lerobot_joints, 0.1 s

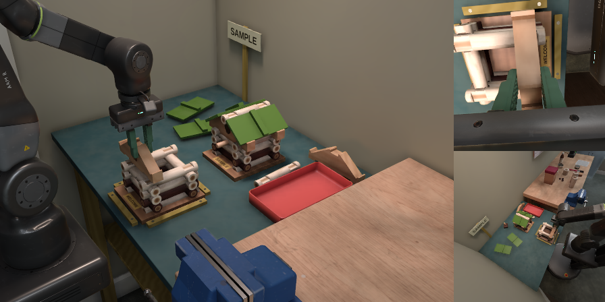R joints -11 5 118 0 57 105, 333 -12 164, 0 0 -100, -100 6 0, 25. Torso joints 447. Base. Camera -93 -884 743, 52 67 -52, 79 -62 -1
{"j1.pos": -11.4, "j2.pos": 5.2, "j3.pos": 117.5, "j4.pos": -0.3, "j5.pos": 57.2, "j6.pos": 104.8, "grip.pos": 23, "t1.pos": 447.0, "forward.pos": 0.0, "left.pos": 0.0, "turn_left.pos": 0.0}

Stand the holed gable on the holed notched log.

{"j1.pos": -11.2, "j2.pos": 6.1, "j3.pos": 118.0, "j4.pos": 0.2, "j5.pos": 56.2, "j6.pos": 104.8, "grip.pos": 0, "t1.pos": 447.0, "forward.pos": 0.0, "left.pos": 0.1, "turn_left.pos": 0.0}
